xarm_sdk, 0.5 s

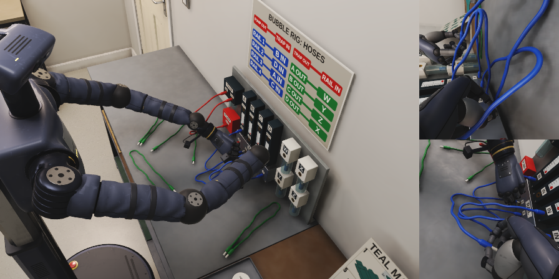R 624 -145 76, -23 -19 -95, 33 91 -26, 0, tips 18 36 106, 19 56 108, 6 45 62, -10 43 56, -22 41 51. L 709 25 43, 73 0 -68, 0 100 -1, 0, tips 16 -37 125, 16 -57 126, 7 -45 63, -10 -43 56, -22 -41 51. Base. Camera 170 -858 1157, 30 64 -71, 90 -43 0
right.set_servo_cartesian([624.5, -144.8, 75.6, -164.9, -8.4, 157.9])
right.set_gripper_position(0)
right.move_thumb(18.1, 35.8, 105.7)
right.move_index(18.8, 55.6, 107.6)
right.move_middle(6.5, 44.7, 62.5)
right.move_ring(-10.1, 43.1, 56.2)
right.move_little(-21.8, 41.5, 51.3)
left.set_servo_cartesian([709.4, 24.5, 43.4, -179.5, 47.1, -179.5])
left.set_gripper_position(0)
left.move_thumb(16.2, -37.2, 124.5)
left.move_index(15.8, -57.3, 125.8)
left.move_middle(6.9, -44.9, 63.1)
left.move_ring(-10.1, -42.9, 56.3)
left.move_little(-21.8, -41.5, 51.2)
base.move(0.0, 0.0, 0.0)

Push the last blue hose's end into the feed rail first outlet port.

right.set_servo_cartesian([624.2, -144.5, 76.0, -164.9, -8.4, 157.9])
right.set_gripper_position(4)
right.move_thumb(19.8, 50.2, 97.9)
right.move_index(21.8, 42.3, 99.3)
right.move_middle(6.5, 44.8, 62.4)
right.move_ring(-10.2, 43.7, 55.5)
right.move_little(-21.2, 40.7, 51.6)
left.set_servo_cartesian([706.3, 24.7, 42.2, -179.5, 47.1, -179.5])
left.move_thumb(18.9, -65.9, 111.6)
left.move_index(20.9, -28.8, 111.9)
left.move_middle(6.8, -44.9, 63.0)
left.move_ring(-10.6, -43.2, 55.8)
left.move_little(-21.4, -41.1, 50.9)
base.move(0.1, 0.0, 0.0)
